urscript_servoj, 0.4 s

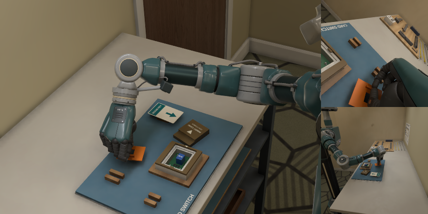R joints 47 42 -36 78 94 -89 -71, 553 -191 30, 0 7 -100, -3 100 7, 0, tips 18 38 107, 19 52 108, 7 44 64, -10 41 57, -22 41 52. Torso joints 680. Camera 161 612 920, 26 -72 -64, -95 -30 -6
servoj([0.8233, 0.7320, -0.6349, 1.3582, 1.6402, -1.5531, -1.2369])
rq_move(255)
set_thumb([0.018, 0.038, 0.107])
set_index([0.019, 0.052, 0.108])
set_middle([0.007, 0.044, 0.064])
set_ring([-0.010, 0.041, 0.057])
set_little([-0.022, 0.041, 0.052])
set_torso([0.680])

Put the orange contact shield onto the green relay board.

servoj([0.7082, 0.9093, -0.5566, 1.6692, 1.6051, -1.3380, -0.7874])
set_thumb([0.021, 0.058, 0.093])
set_index([0.023, 0.034, 0.094])
set_middle([0.007, 0.045, 0.062])
set_ring([-0.010, 0.043, 0.056])
set_little([-0.021, 0.042, 0.051])
